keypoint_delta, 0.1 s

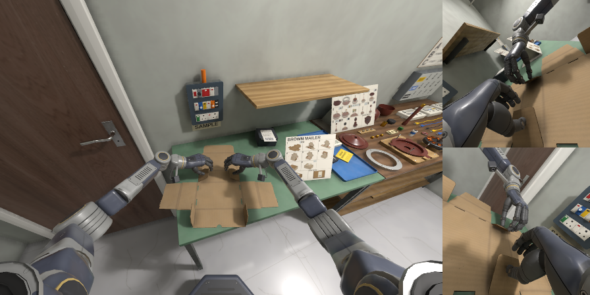R 50 617 482, -40 91 13, -86 -42 29, 30, tips 16 24 125, 21 70 125, 4 69 125, -12 70 122, -28 72 109. L -76 617 479, 39 91 15, -84 42 -33, 30, tips 15 -24 124, 21 -69 125, 4 -70 125, -12 -70 122, -28 -72 109. Base. Head 0 43. Camera 667, 0 68 73, 100 0 0

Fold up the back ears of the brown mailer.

R520471500504501499496498501t499499500i500500500m500500500l500500500 L481471499496502499503498502t500502501i500500499r500500500l500500500 B500500500
